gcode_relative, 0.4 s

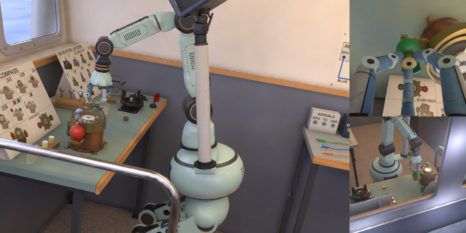R 368 104 143, 1 0 -100, 37 93 0, 21, tips 0 -16 146, 18 10 146, -16 10 146. Base. Camera -156 1720 705, 11 -94 -32, -98 -17 14

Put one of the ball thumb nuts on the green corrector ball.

G91 G1 X-1.2 Y1.2 Z-0.2 A-0.1 B-0.7 C-51.4 S5.9
M100 (index) -1.0 0.0 -0.2
